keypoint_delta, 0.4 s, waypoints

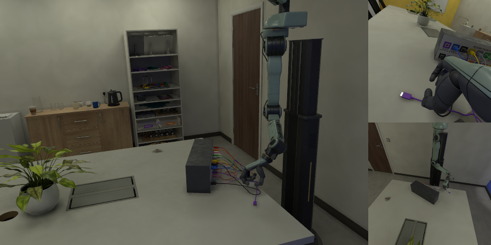R 332 752 1388, -13 94 -32, -92 1 38, 13, tips 22 34 129, 24 79 131, 8 52 90, -13 48 80. Base. Camera 1574, -1 26 97, 100 5 0

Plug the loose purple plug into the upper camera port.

R511526485505498499504498494t500501500i500500500m500500500r500500499 B500500499
